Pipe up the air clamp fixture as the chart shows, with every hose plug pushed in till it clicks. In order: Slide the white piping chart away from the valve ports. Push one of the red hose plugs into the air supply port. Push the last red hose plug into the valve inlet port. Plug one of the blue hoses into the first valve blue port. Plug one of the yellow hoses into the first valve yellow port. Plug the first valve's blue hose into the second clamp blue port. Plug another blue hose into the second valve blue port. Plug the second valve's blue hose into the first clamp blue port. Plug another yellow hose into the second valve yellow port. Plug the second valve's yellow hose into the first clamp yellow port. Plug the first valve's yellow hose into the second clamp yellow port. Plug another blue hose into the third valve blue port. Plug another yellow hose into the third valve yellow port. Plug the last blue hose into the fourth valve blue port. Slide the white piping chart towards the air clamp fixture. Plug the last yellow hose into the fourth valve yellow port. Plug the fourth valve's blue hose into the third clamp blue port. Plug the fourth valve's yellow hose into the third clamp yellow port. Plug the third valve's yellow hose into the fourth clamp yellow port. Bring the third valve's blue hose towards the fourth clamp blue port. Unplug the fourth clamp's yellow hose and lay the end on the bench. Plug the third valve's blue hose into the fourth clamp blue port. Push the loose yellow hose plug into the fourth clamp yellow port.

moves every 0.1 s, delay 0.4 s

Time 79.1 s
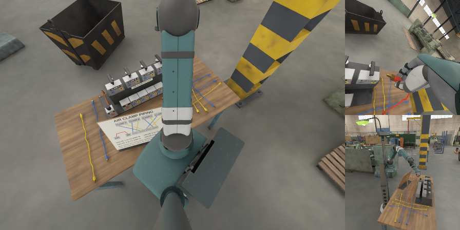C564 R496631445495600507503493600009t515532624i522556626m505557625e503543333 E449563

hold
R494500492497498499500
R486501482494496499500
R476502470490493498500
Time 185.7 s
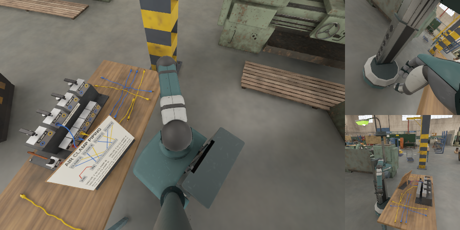C564 R493734393510599498501498400026t515526624i521567625m504568625e491612369 E449563

B568500498
B567500498
B563500498
B558500498
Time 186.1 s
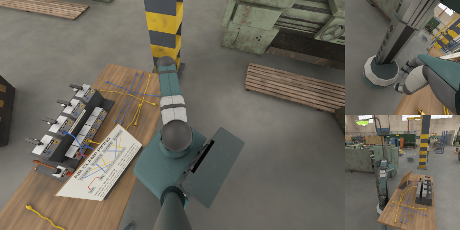C564 R493734393510599498501498400026t515526624i521567625m504568625e491612369 E449563

B550500499
B541500499
B528500499
B515500498
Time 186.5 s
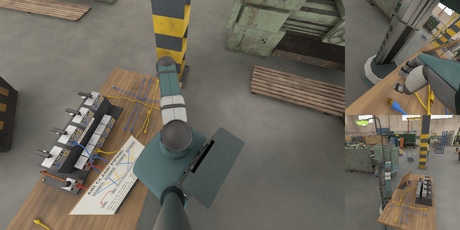C564 R494734392511599498501498400026t515526624i521567625m504568625e492612369 E449563

hold
hold
hold
hold
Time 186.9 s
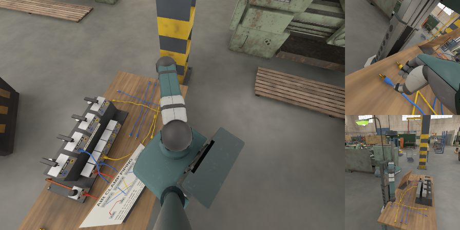C564 R494734392511599498501498400026t515526624i521567625m504568625e492613368 E449563

hold
hold
hold
hold
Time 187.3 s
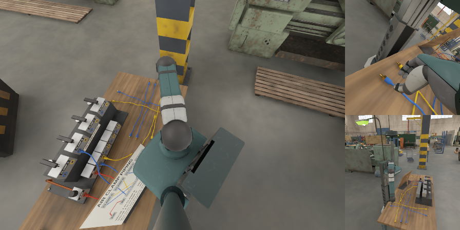C564 R494734392510599498501498400026t515526624i521567625m504568625e492612369 E449563

E506500
E526500
E556500
E590500
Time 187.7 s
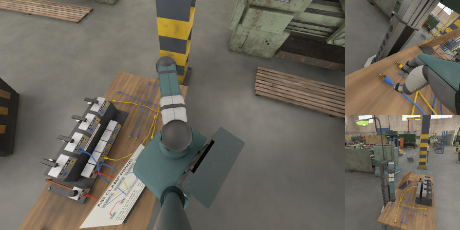C564 R493734392510599498501498400026t515526624i521567625m504568625e492612369 E449563

E620500
E642500
E654500
E656500
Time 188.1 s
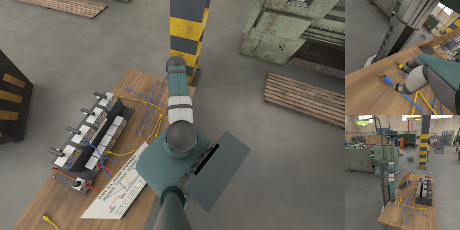C564 R523734391510599496483498402026t515526624i521567625m504568625e516612368 E459563

E646500
E626500
E596500
E561500
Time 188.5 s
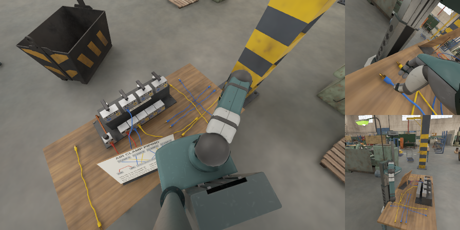C564 R611734349506599491429498430026t515526624i521567625m504568625e593612334 E494563

hold
hold
hold
hold
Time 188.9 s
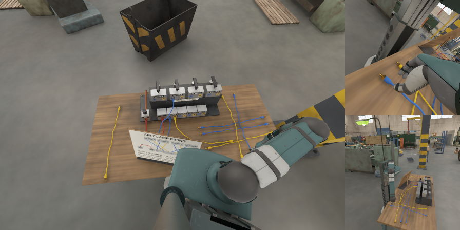C564 R652734288501599489405498469026t515526624i521567625m504568625e629612283 E521563

hold
hold
R501506497500501500500
R502513493500502500500
R503520491
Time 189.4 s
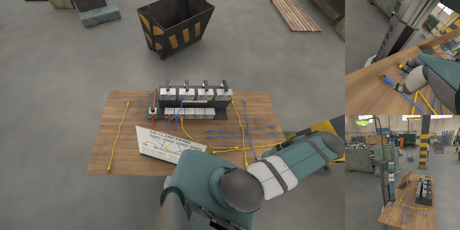C564 R654734281501599489404498473026t515526624i521567625m504568625e631612277 E523563

R503522492501502499500
R501519495
R500514498
R500508500500500500500
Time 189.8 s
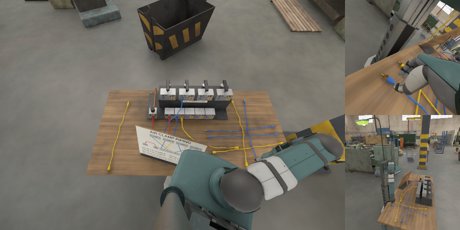C564 R655739279500599490403498475026t515526624i521567625m504568625e631617275 E523563

hold
hold
Rt500504500i500496500m500496500
hold
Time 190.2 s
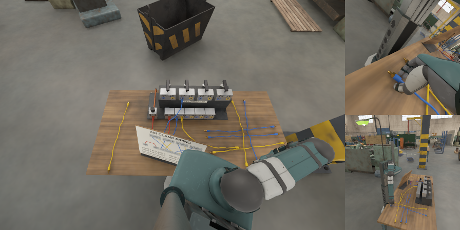C564 R655745278501599490403498476026t515526624i521567625m504568625e632623274 E523563

Rt500504500
Rt500504500i500496500m500496501
Rt500504500i500496500
Rt500505500m500496500
Rt500505500i500496500m500496500
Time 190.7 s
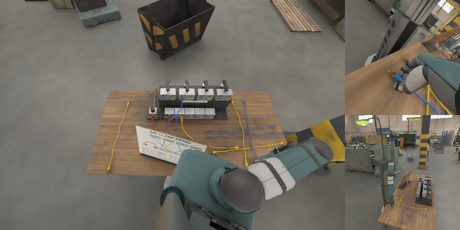C564 R656745278501600490403499476021t515529624i521564625m504564625e631623274 E523563

Rt500499500i500501500m500496500
Rm500496501
Rm500496501
R500502501t500499500m500496501
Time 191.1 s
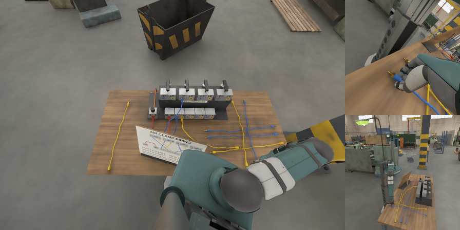C564 R655745278501600490403498476014t515532625i521561625m504561625e632623274 E523563

Rm500495500
Rt500506499i500497500m500500499
Rt501515495i499491497m500497498
Rt502524492i499486495m500495497
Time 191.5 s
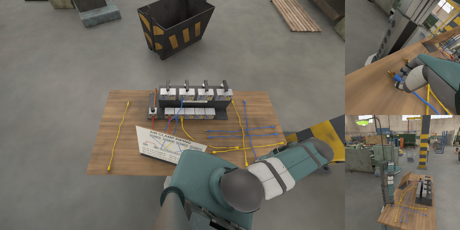C564 R655745278501600490403498476013t515530625i521562625m504555625e632623274 E523563

Rt502524491i499486494m500493497
R500500500
R500493501
R500483501499501500500
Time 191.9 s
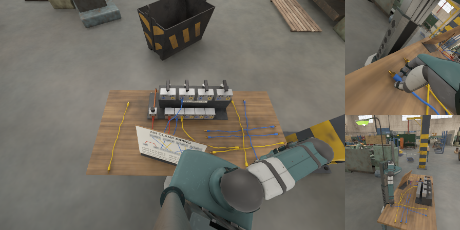C564 R655745278501600490403498476009t515533624i521560625m504555624e631623274 E523563

R499470503496503501500
R498461505493506502500
R497457509488509503500t502521493i500488496
R496456512483512503500t503523492i500486495
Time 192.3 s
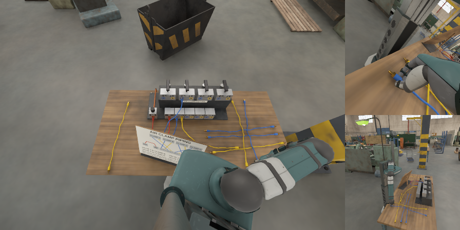C564 R655743278501599490403499476008t515534624i521559625m504555625e631620274 E523563

R496455514480513503500t503523491m501492497
R497455514479513503500
R498455513480512502500t503523491
R498456512481510501500
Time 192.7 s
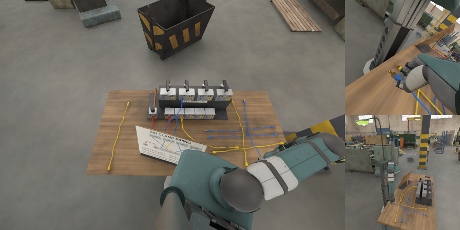C564 R654725281496596474401493489008t515534624i522560625m503555625e630610278 E523563

R499455511483509500500
R499455510485508499500
R499455509487507498500
R499455508489506498500
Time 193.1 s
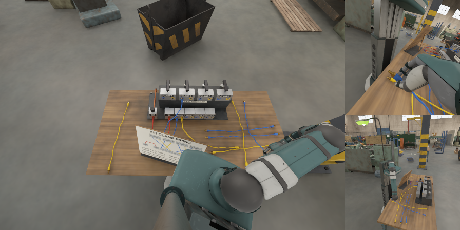C564 R653708285489587452401491506008t515534624i522560625m504555626e628606282 E523563

R497454507491505497500
R495454506492504496500
R494454505493504495500
R493454504495503495500
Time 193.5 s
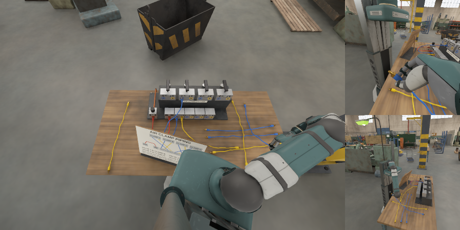C564 R652686289485575435402497519008t515535624i522560625m504555626e625598284 E523563

R492453504496503494500
R490454504497503493500
R489454503498502493500
R489454502499502493500
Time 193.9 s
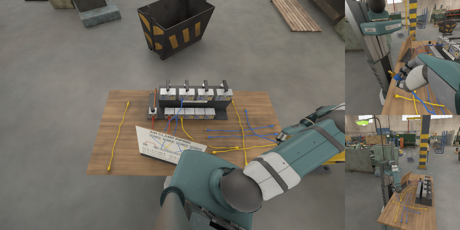C564 R649667291487570429403506524008t515535624i522560625m504556626e621583284 E523563

R489454502500502492500
R488454502500502492500
R488453501500502492500
R488454501500502493500
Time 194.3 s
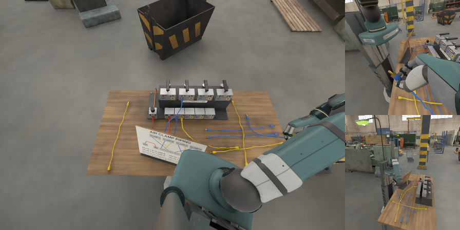C564 R646650293491569428405516526008t515535624i522560625m504556626e612566282 E523563

R488454501500502493500
R488454502501502492500
R488455502501502492500
R489456502501502493500
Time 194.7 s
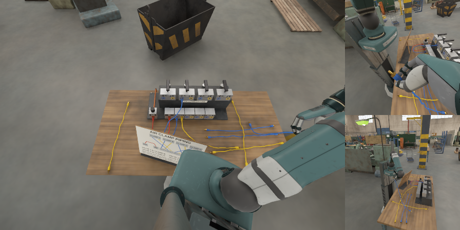C564 R641630293498570428408527529008t515535624i522560625m504556626e601552277 E523563

R490461502501502494500
R492467501501502495500
R494476501500502496500
R496483501
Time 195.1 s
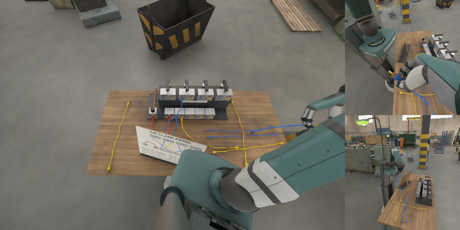C564 R636611294504571429413537532008t515535624i522560625m504556626e591542272 E523563

R498491500500500499500
hold
R500500500
hold
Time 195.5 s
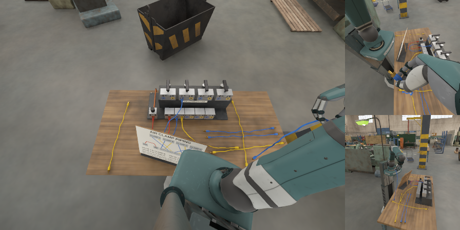C564 R633599295508571430416543534008t515535624i522560625m504556626e585539269 E523563

hold
hold
hold
hold
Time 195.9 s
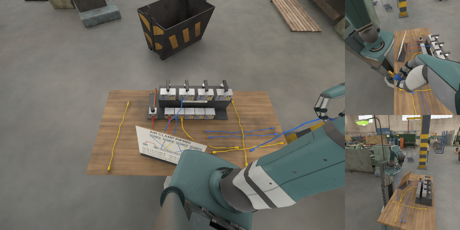C564 R632597295508571430416543534008t515535624i522560625m504556626e585539269 E523563

hold
hold
hold
hold
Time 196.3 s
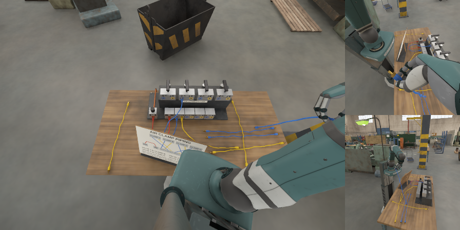C564 R632597295508571430416543534008t515535624i522560625m504556626e585539269 E523563

hold
hold
hold
hold
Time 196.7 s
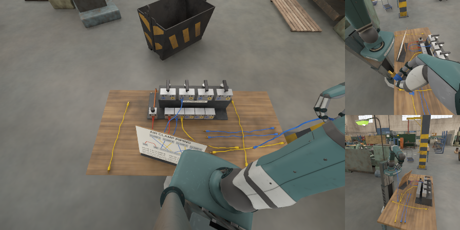C564 R632597295508571430416543534008t515535624i522560625m504556626e585539269 E523563

hold
hold
hold
hold
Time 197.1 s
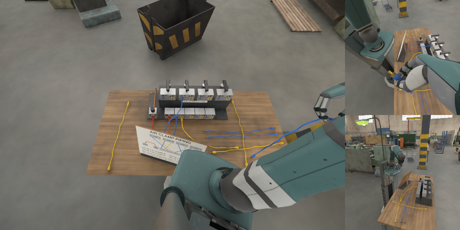C564 R632597295508571430416543534008t515535624i522560625m504556626e585539269 E523563

hold
hold
hold
hold
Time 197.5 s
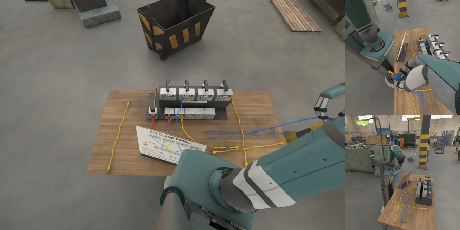C564 R632597295508571430416543534008t515535624i522560625m504556626e585539269 E523563

hold
hold
hold
hold
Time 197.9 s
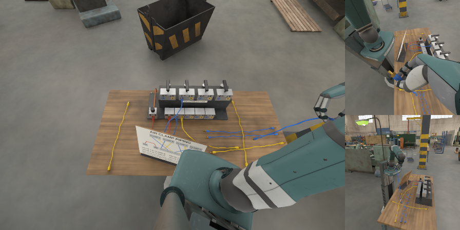C564 R632597295508571430416543534008t515535624i522560625m504556626e585539269 E523563

hold
hold
hold
hold
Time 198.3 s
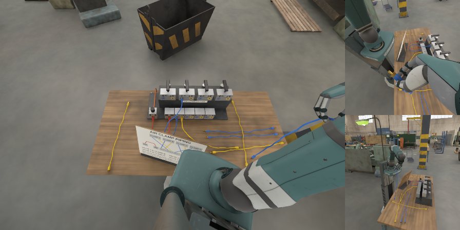C564 R632597295508571430416543534008t515535624i522560625m504556626e585539269 E523563

hold
hold
hold
hold
